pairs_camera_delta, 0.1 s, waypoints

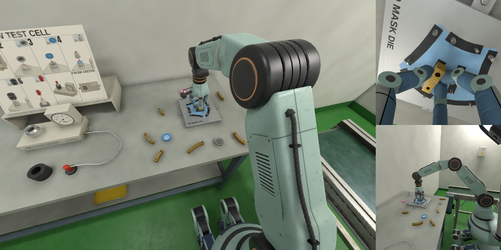R 58 -92 711, 5 66 75, -10 -74 66, 7, tips 0 -16 147, 6 7 144, -6 7 143. Base. Head -14 52. Camera 1364, 0 -62 -79

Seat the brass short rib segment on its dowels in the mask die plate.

position x=+0 y=+3 z=+4 rotation rx=+0.2 ry=-0.3 rz=+0.5 grip=-7 thumb thumb_x=+0 thumb_y=+15 thumb_z=-8 index index_x=-9 index_y=-9 index_z=-7 middle middle_x=+8 middle_y=-10 middle_z=-7 | base forward=+0 left=+0 turn_left=+0.0 | head pan=-0.1 tilt=-0.1
